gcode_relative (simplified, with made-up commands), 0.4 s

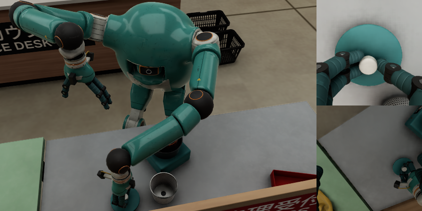R 493 -92 1030, 0 0 -100, 0 100 0, 126, tips 0 -75 146, 12 74 147, -12 74 147. L 655 72 746, 1 -1 -100, -100 8 -1, 15, tips 0 17 144, 12 -15 146, -12 -15 146. Base. Camera 1041 297 1696, -65 -18 -74, -26 96 0

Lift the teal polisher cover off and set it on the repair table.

T2 G91 G1 X0.3 Y0.0 Z-6.8 A0.0 B0.0 C0.0 S0.3
